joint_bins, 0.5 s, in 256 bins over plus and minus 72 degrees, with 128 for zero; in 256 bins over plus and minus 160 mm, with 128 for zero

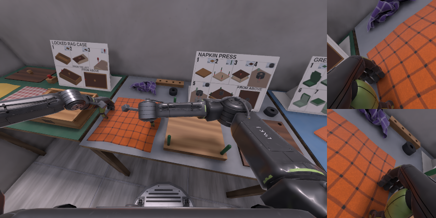R joints 76 7 -90 101 40 -100 102, 455 49 16, -1 0 -100, 98 -21 -1, 50, tips 15 14 124, 21 80 125, 4 79 125, -12 80 122, -27 82 109. L joints 105 67 -123 108 62 -40 45, 504 313 20, 0 0 -100, -98 19 0, 50, tips 15 -14 124, 21 -79 125, 4 -80 126, -12 -80 122, -27 -82 109. Torso joints 329. Base. Head 0 48. Camera 101 3 500, 67 0 -74, 0 -100 0

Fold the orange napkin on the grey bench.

127 128 127 127 127 129 128 132 128 128 128 128 128 128 128 128 128 128 128 128 128 128 128 126 127 128 127 126 129 129 133 128 128 128 128 128 128 128 128 128 128 128 128 128 128 128 128 128 128 128 128 128
